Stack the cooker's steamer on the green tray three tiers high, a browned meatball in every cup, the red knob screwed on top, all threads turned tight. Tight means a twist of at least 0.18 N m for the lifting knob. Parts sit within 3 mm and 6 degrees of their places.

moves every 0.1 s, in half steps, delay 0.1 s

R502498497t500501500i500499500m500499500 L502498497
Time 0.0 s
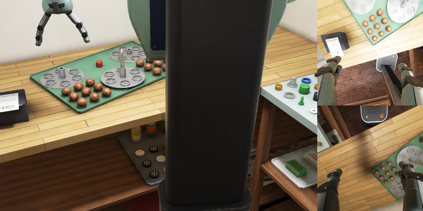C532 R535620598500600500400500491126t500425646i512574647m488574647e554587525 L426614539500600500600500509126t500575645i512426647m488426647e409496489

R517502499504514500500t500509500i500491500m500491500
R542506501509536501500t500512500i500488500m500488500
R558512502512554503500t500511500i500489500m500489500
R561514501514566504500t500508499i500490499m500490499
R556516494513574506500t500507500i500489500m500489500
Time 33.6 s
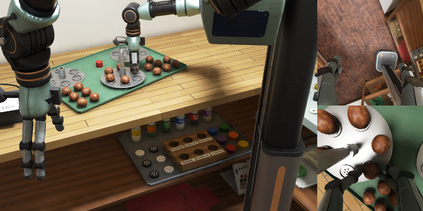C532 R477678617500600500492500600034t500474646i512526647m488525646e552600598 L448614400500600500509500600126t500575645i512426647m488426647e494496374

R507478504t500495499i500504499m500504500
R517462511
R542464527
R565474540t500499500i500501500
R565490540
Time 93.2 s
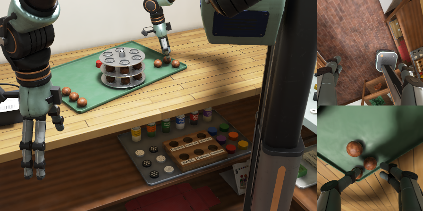C532 R511676645524597502492500600043t500469645i512530647m488529647e559584609 L448614400500600500509500600126t500575645i512426647m488426647e494496374

R500526500t500503500i500496500m500496500
R501514498t500511500i500489500m500489500
Rt500510501i500489500m500489500
R503498499t500511501i500488500m500489500
Rt500500499i500501499m500498499
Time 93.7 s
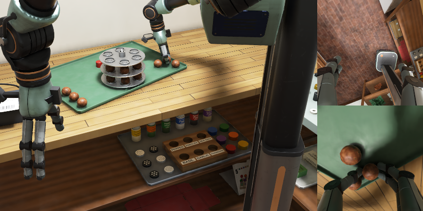C532 R511681645524597502492500600029t500476646i512522647m488523647e557588607 L448614400500600500509500600126t500575645i512426647m488426647e494496374

Rt500504497i500499498m500497498
Rt500507496i500497498m500494497
Rm500495498
Rt500508498i500494499m500492498
Rt500508498
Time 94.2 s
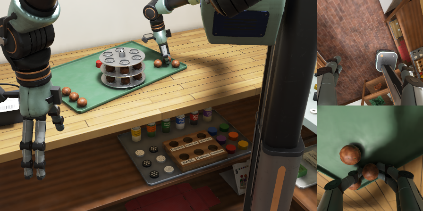C532 R511681645524597502492500600028t500477645i512522646m488522647e557588607 L448614400500600500509500600126t500575645i512426647m488426647e494496374

Ri500495499
hold
R503494499
R501474498500498500500
R497452493500494500500
R483428475500480500500
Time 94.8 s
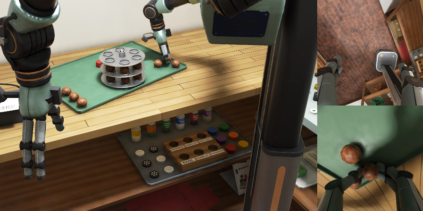C532 R511678645524597502491500600028t500477645i512521646m488522647e559584610 L448614400500600500509500600126t500575645i512426647m488426647e494496374

R471414453500464500500
R458418432500448500500
R450428420500438500500
R445436412498434499500
R443444411498430499500
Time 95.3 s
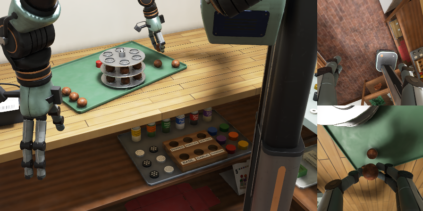C532 R500659630521597513451499587027t500477645i512521646m488522647e560568617 L448614400500600500509500600126t500575645i512426647m488426647e494496374

R440450409497426501500
R440458409500426500500
R444472414500432500500
R450486422500440500500
R467506448500458500500
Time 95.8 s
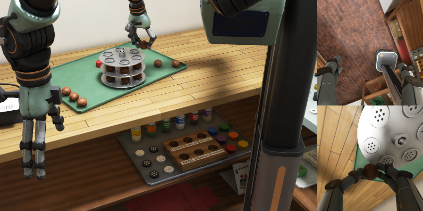C532 R486649609511597522411500546027t500477645i512521646m488522647e558586608 L448614400500600500509500600126t500575645i512426647m488426647e494496374

R484518473500478500500
R497516493
R501506498500498500500
hold
hold
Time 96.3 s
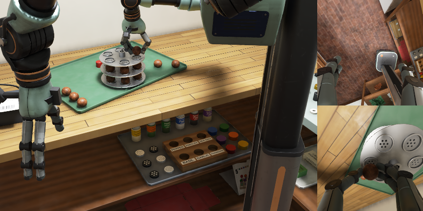C532 R481651602506597524404500526027t500477645i512521646m488522647e556599598 L448614400500600500509500600126t500575645i512426647m488426647e494496374

R500510500
R500520500t500506498i500497499m500495498
R500518500t500502500i500499500m500498500
R502510501t500499500i500501500m500501500
Rt500498500i500502500m500502500
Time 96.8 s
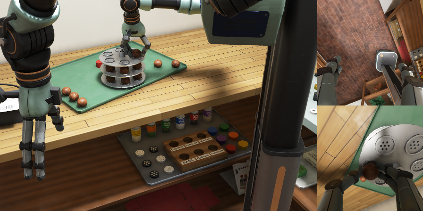C532 R480655602506597524404500526029t500476645i512522646m488523647e556602595 L448614400500600500509500600126t500575645i512426647m488426647e494496374

Rt500497500i500503500m500503500
R503498499t500497500i500503500m500503500
R503494499t500497500i500504500m500503500
R500476504t500496500i500505500m500505500
R496458517497498501500
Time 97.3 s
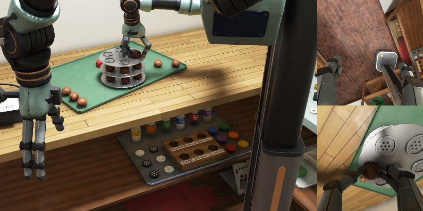C532 R480654602506597523404500526037t500472645i512526647m488526647e556600596 L448614400500600500509500600126t500575645i512426647m488426647e494496374

R490458548492496502500t500497500i500503500
R488468581485492505500
R493486607477490506500
R503502621470486507500
R522520617465484506500
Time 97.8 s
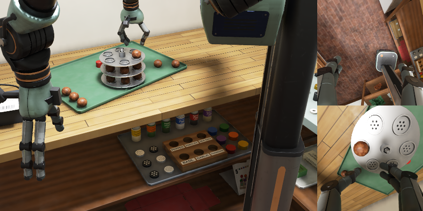C532 R478647620503599511402500520044t500469645i512530647m488530647e555574615 L448614400500600500509500600126t500575645i512426647m488426647e494496374

R542532608462482507500
R567544584460482507500
R588552559461482506500
R605558530462482504500
R612558503466482502500
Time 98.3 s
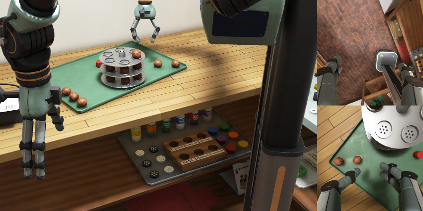C532 R493658643499597476400500504044t500469645i512530647m488530647e556572616 L448614400500600500509500600126t500575645i512426647m488426647e494496374

R612552482472484499500
R608548470475486498500
R584542466482492498500
R559532471489494498500
R530518484496496500500
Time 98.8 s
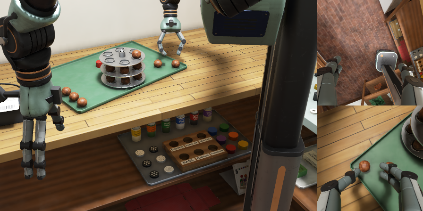C532 R517671638503589455400500493044t500469645i512530647m488530647e561576613 L448614400500600500509500600126t500575645i512426647m488426647e494496374

hold
R501498498
hold
R503500499
R503516499
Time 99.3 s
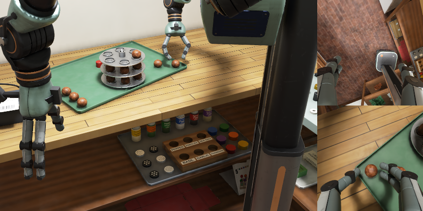C532 R521673636504588453400500492044t500469645i512530647m488530647e562578613 L448614400500600500509500600126t500575645i512426647m488426647e494496374

R501532498t500502500i500499500m500498500
R499536497t500503499i500497499m500497499
R501528498t500502500i500498500m500497500
R502514497t500510500i500490500m500490500
R502504497t500511500i500489500m500488500
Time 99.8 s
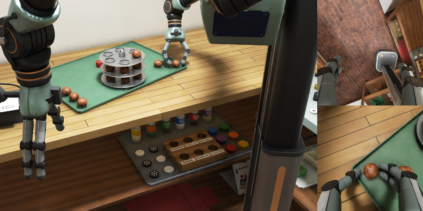C532 R521681636504588453400500492039t500471645i512528646m488527646e557586609 L448614400500600500509500600126t500575645i512426647m488426647e494496374

Rt500511500i500488500m500488500
Rt500500499i500500499m500499499
Rt500504497i500498498m500498498
R503500499t500507496i500496497m500496497
R498476499
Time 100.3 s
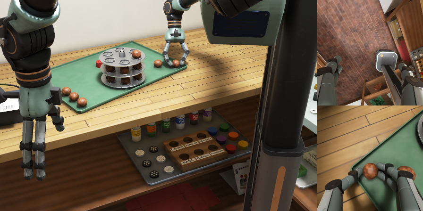C532 R521681636503588453400499492030t500475645i512523647m488523647e557586609 L448614400500600500509500600126t500575645i512426647m488426647e494496374

R489446495t500506499i500495499m500495499
R461422482t500504500i500496500m500497500
R434412469
R415414462t500505498i500496499m500496499
R406422458t500507498
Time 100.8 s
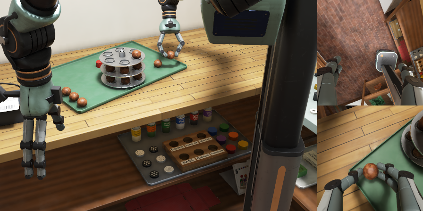C532 R510665632504589454400500491029t500476645i512523647m488523646e560570616 L448614400500600500509500600126t500575645i512426647m488426647e494496374

R400432459t500506498
R397436457t500505499m500497499
R401452457
R412468462
R436492473
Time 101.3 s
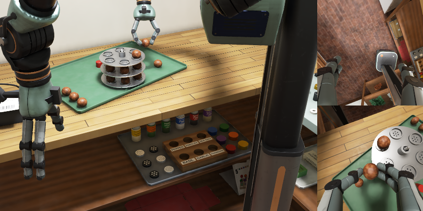C532 R486650622504588453400500492029t500476645i512523646m488523646e552576615 L448614400500600500509500600126t500575645i512426647m488426647e494496374

R465514484
R490518493
R499506497
hold
hold
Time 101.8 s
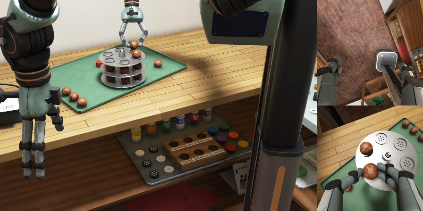C532 R477651618504588453400500492029t500476645i512523646m488523646e544585609 L448614400500600500509500600126t500575645i512426647m488426647e494496374

R504508498
R501518498t500504499i500497500
R501518498t500501500i500499500m500499500
R501510498t500499500i500501500m500501500
Rt500498500i500502500m500502500
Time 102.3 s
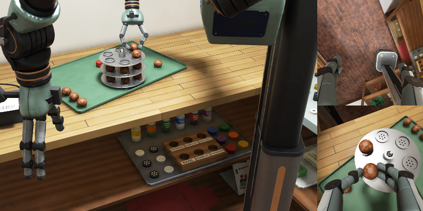C532 R477654618504588453400500492030t500476645i512523647m488523646e543587608 L448614400500600500509500600126t500575645i512426647m488426647e494496374

Rt500497500i500503500m500503500
hold
R503492499t500497500i500503500m500504500
R502474501t500496500i500504500m500506500
R503456507503500499500m500504500
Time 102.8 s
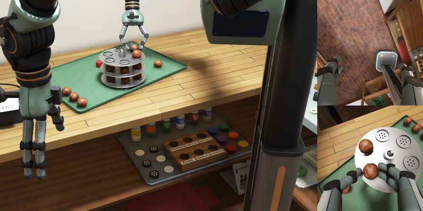C532 R477654618504588453400500492037t500472646i512527647m488527646e544586609 L448614400500600500509500600126t500575645i512426647m488426647e494496374

R508456522507500500500
R514470538512502500500
R529500555518502502500i500501500
R546530565525500502500
R561558556527500503500
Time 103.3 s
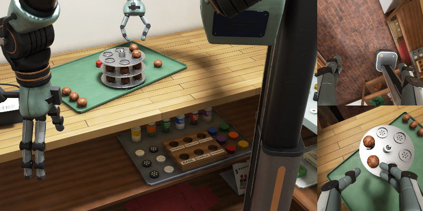C532 R481649628503593463400500493043t500469646i512530647m488530646e549578614 L448614400500600500509500600126t500575645i512426647m488426647e494496374

R571572541528500504500
R576578523527500503500
R574576507523500501500
R557564496516500501500
R535544494511500502500
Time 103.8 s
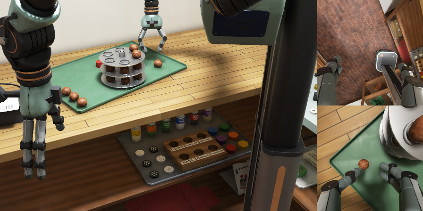C532 R499669636501599485400500492043t500469646i512530647m488530646e561572615 L448614400500600500509500600126t500575645i512426647m488426647e494496374

R518524495
hold
hold
hold
R503518499
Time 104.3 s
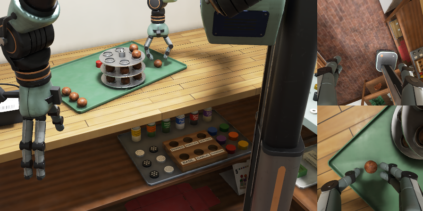C532 R501673636500599488400500492043t500469646i512530647m488530646e563573615 L448614400500600500509500600126t500575645i512426647m488426647e494496374

R503536499i500499500
R501538498t500504499i500497499m500498500
R500526500t500503500i500496500m500497500
R501514498t500511500i500489500m500489500
Rt500511500i500489500m500489500
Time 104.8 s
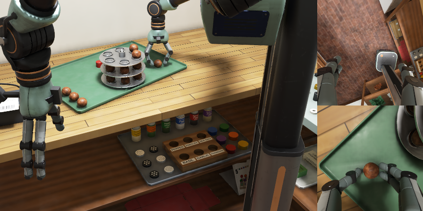C532 R501681636501599488400500492038t500472645i512527646m488528646e562582610 L448614400500600500509500600126t500575645i512426647m488426647e494496374

Rt500511500i500488500m500489500
R503498499t500502499i500498499m500501500
Rt500505498i500496498m500499499
R503496499t500508496i500494497m500497498
R499472502500502500500m500495498
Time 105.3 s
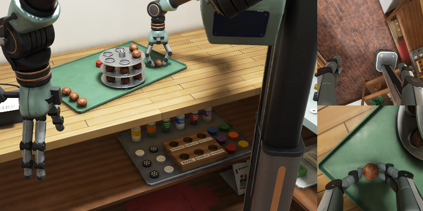C532 R501681636501599488400500492030t500477646i512524647m488523647e562583610 L448614400500600500509500600126t500575645i512426647m488426647e494496374

R491444503500506500500t500510497i500491497m500493498
R466422504500524500500
R441408507498546499500
R418406502498566499500
R404418490500578500500
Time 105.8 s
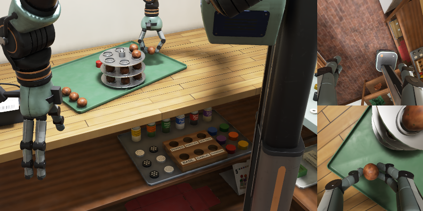C532 R490662637498599488403500523028t500477645i512523646m488522646e558571616 L448614400500600500509500600126t500575645i512426647m488426647e494496374

R400430474500586500500
R404440457500590500500
R417458441502586501500
R428474432502580501500
R452496442501558503500
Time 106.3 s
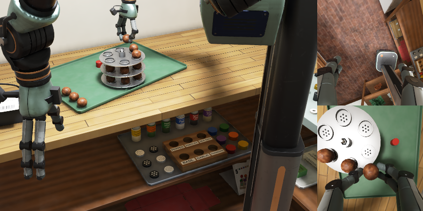C532 R465649626490599494446500584028t500477645i512523646m488522646e548582611 L448614400500600500509500600126t500575645i512426647m488426647e494496374

R477516466499532502500
R496516488
R500506496
hold
R503498499
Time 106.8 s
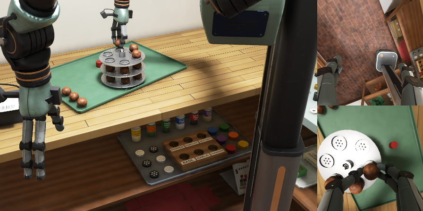C532 R462651621489599495458500591028t500477645i512523646m488522646e546588608 L448614400500600500509500600126t500575645i512426647m488426647e494496374

R503498499
R503508499
R501518498t500507498i500493499m500495499
R501518498t500503499i500497499m500498499
R501510498t500499500i500501500m500501500
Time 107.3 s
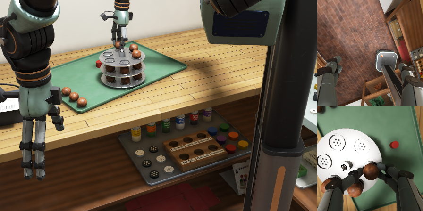C532 R462654621489599495458500591029t500477645i512523647m488522646e546590606 L448614400500600500509500600126t500575645i512426647m488426647e494496374

Rt500498500i500502500m500502500
Rt500497500i500503500m500503500
Ri500503500m500503500
R503494499t500497500m500503500
R497480498500502500500t500495500i500504500m500504500
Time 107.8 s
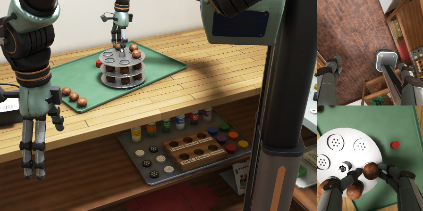C532 R462655621489599495458500591036t500473646i512527647m488526646e546590606 L448614400500600500509500600126t500575645i512426647m488426647e494496374

R484464495500504500500m500504500
R454470480500508500500
R420488462500512500500
R403508444500516500500
R395522430503518499500
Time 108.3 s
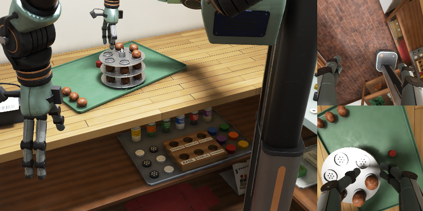C532 R447651614488599495466501594044t500469646i512530647m488530646e530598596 L448614400500600500509500600126t500575645i512426647m488426647e494496374

R404532421503518499500
R410538415502518501500
R421542413502518501500
R425546406502518501500
R434550403502518501500
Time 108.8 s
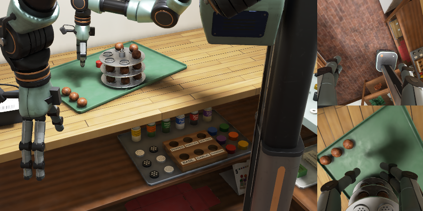C532 R423662592489599498482500598044t500469646i512530647m488530646e507603573 L448614400500600500509500600126t500575645i512426647m488426647e494496374

R443554401501516503500
R462548423501512503500
R478540443500508500500
R493522474500504500500
R500506493
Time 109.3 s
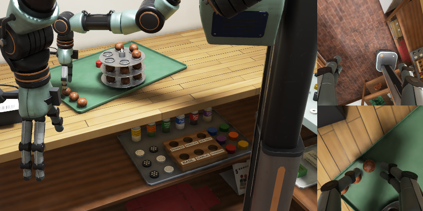C532 R413673574489599499492500600044t500469646i512530647m488530646e497601559 L447615399500600500509500600126t500575645i512426647m488426647e494496374

hold
hold
R504498500
hold
R503508499
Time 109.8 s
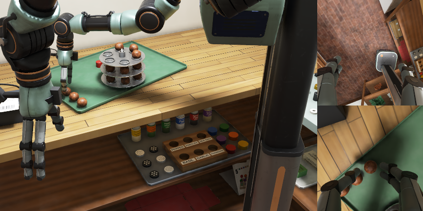C532 R413673574488599499492500600044t500469646i512530647m488530646e497601559 L448614400500600500509500600126t500575645i512426647m488426647e494496374

R503526502
R504536500499500502500t500502500i500498500m500499500
R504530500t500505499i500496499m500496500
R502518501t500507500i500493500m500494500
R502508501t500512500i500488500m500488500
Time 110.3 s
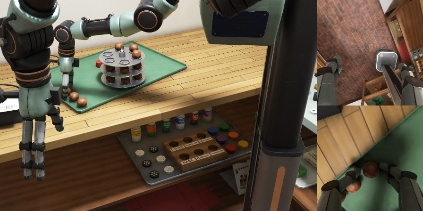C532 R413681574488599499492500600037t500473645i512527646m488527646e496600559 L448614400500600500509500600126t500575645i512426647m488426647e494496374

Rt500511500i500488500m500488500
Rt500500499i500500499m500501500
Rt500502498i500499498m500500499
Rt500506497i500497498m500498498
R506486502t500507497m500495498
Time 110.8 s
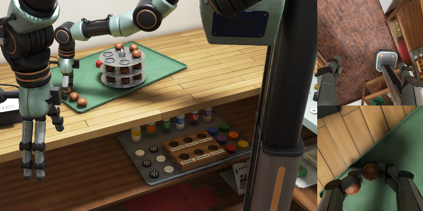C532 R413681574488599499492500600029t500477645i512523646m488523646e495600559 L448614400500600500509500600126t500575645i512426647m488426647e494496374

R511460505t500508498i500494499m500494498
R523438512
R544428521
R561424530i500494499m500494499
R577426540
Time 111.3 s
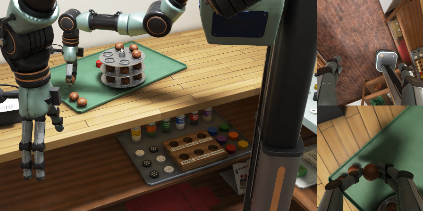C532 R420668577487599499492500600027t500478645i512522646m488522646e504606561 L448614400500600500509500600126t500575645i512426647m488426647e494496374

R589428546
R599432552
R601438554
R598452551
R591468547
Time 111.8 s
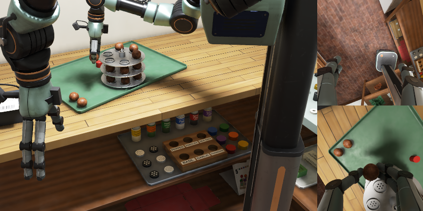C532 R446650591487599500492499600027t500478645i512522647m488522646e531608584 L448614400500600500509500600126t500575645i512426647m488426647e494496374

R565494532
R532514516
R513516506
hold
hold
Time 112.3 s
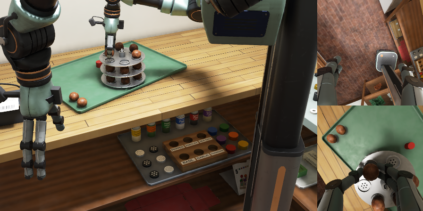C532 R454651596487599499492500600027t500478645i512522647m488522646e541604592 L448614400500600500509500600126t500575645i512426647m488426647e494496374

hold
hold
hold
hold
hold
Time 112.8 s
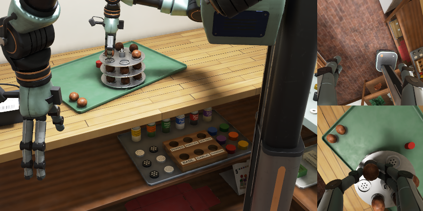C532 R454651596488599499492500600027t500478645i512522647m488522646e541604592 L448614400500600500509500600126t500575645i512426647m488426647e494496374

R502498501
hold
hold
hold
R501510498
R501520498t500505499i500495499m500496499
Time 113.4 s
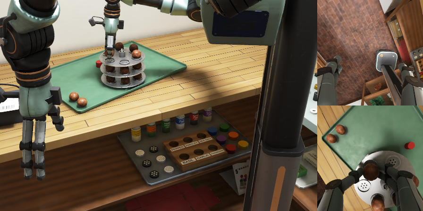C532 R454652596487599499492500600027t500478645i512522647m488522646e541604592 L448614400500600500509500600126t500575645i512426647m488426647e494496374

R501518498t500502500i500498500m500499500
R500508500t500499500i500501500m500501500
Rt500498500i500502500m500502500
Rt500497500i500504500m500504500
hold
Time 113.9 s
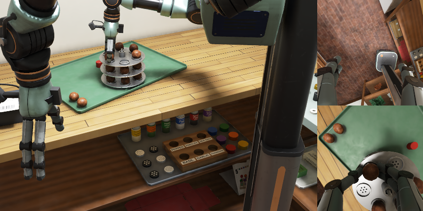C532 R454655596488599499492500600031t500475645i512524647m488524647e540605591 L448614400500600500509500600126t500575645i512426647m488426647e494496374

R503494499t500497500i500503500m500503500
R496476500t500495500i500505500m500504500
R481462497501500498500
R449470486500500496500m500503500
R420490469500500493500t500498500
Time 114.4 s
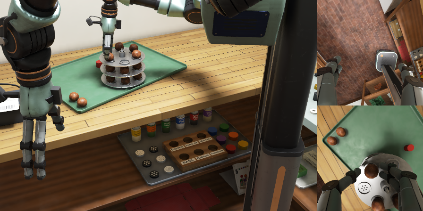C532 R449650595489599499492500600042t500470645i512530647m488529647e533606588 L448614400500600500509500600126t500575645i512426647m488426647e494496374

R404512445501500491500
R403528425501500491500
R419544412503500492500
R438554408503500492500
R459568409502500494500
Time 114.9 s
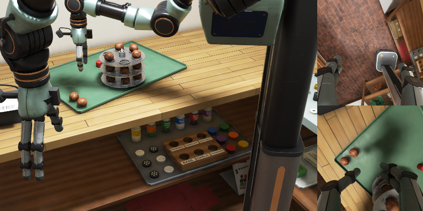C532 R428657578496600499492500600044t500469645i512530647m488530647e510608567 L447615400500600500509500600126t500575645i512426647m488426647e494496374

R476572423502500497500
R489564450501500498500
R497548479
R502526497
hold
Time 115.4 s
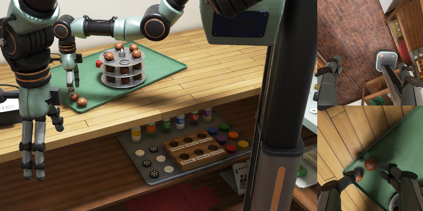C532 R423673564500600500492500600044t500469645i512530647m488530647e501606553 L448614400500600500509500600126t500575645i512426647m488426647e494496374

R503498502500500500500
hold
hold
R502518501
R501536503i500499500
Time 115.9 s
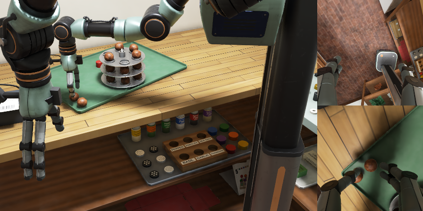C532 R423674564500600500492500600044t500469645i512530647m488530647e501606553 L448614400500600500509500600126t500575645i512426647m488426647e494496374

R502538501t500504499i500496499m500497499
R502524501t500503500i500496500m500497500
R504512500t500511500i500488500m500488500
R503504499t500511500i500488500
Rt500511500i500489500m500488500
